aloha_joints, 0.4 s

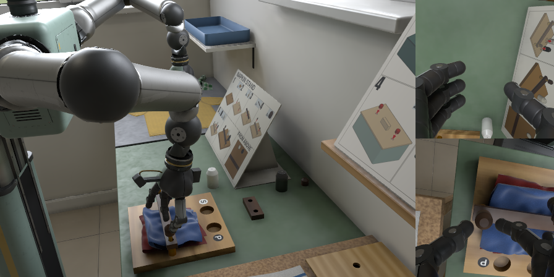R joints 106 55 -122 128 -75 8 49, 347 -273 118, -22 -1 -98, -34 94 7, 25, tips 0 -22 144, 23 79 145, 0 20 146, -23 79 145. L joints 123 58 -125 126 -75 9 -19, 425 298 192, 0 0 -100, 99 12 0, 46, tips 0 33 145, 23 -31 146, 0 -31 146, -23 -31 147. Torso joints 740. Base. Camera 377 -990 662, 9 90 -43, 99 -12 -6
[2.142, 1.017, -2.185, 2.201, -1.305, 0.166, -0.338, 0.36, 0.000, 0.033, 0.145, 0.023, -0.031, 0.146, 0.000, -0.031, 0.146, -0.023, -0.031, 0.147, 1.857, 0.962, -2.121, 2.235, -1.307, 0.141, 0.856, 0.20, 0.000, -0.022, 0.144, 0.023, 0.079, 0.145, 0.000, 0.020, 0.146, -0.023, 0.079, 0.145, 0.740, 0.000, 0.000, 0.000]

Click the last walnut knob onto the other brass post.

[2.140, 1.015, -2.186, 2.199, -1.303, 0.165, -0.338, 0.36, 0.000, 0.032, 0.145, 0.023, -0.030, 0.146, 0.000, -0.031, 0.146, -0.023, -0.031, 0.147, 1.895, 0.971, -2.107, 2.251, -1.334, 0.181, 0.862, 0.36, 0.000, -0.032, 0.145, 0.023, 0.100, 0.130, 0.000, 0.031, 0.147, -0.023, 0.100, 0.131, 0.740, 0.000, 0.000, 0.000]
